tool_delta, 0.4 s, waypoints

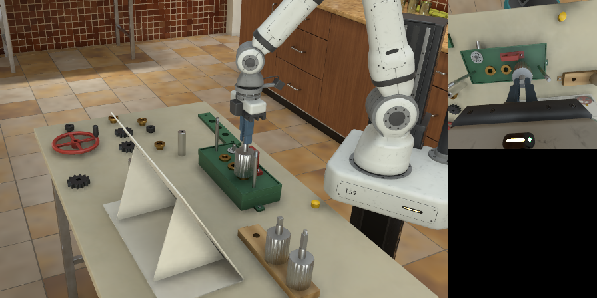R 82 603 1215, 1 100 0, 46 0 -89, 11. Base. Camera 776, 2 47 89, 100 -4 0

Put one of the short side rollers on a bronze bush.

R501500504500500500489 B500500500
